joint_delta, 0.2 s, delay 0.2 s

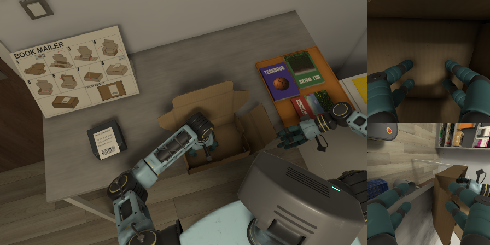R joints -7 72 -23 97 130 -62 -110, 350 -260 936, 2 84 -54, -8 54 84, 62, tips 18 -39 131, 19 39 131, -19 37 131, -19 -39 131. L joints 46 18 -71 91 47 -92 -23, 428 28 898, 5 0 -100, -5 100 0, 49, tips 19 33 131, 19 -33 131, -19 -33 131, -19 33 131. Torso joints 812. Base. Camera 22 112 1977, 44 -4 -90, -26 -96 -9

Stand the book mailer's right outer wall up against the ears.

R643451466559347457519499i500500500m500504501r500500500 L492498489490482520502515t500500501i500485501m500500500r500500500 T499 B500500500
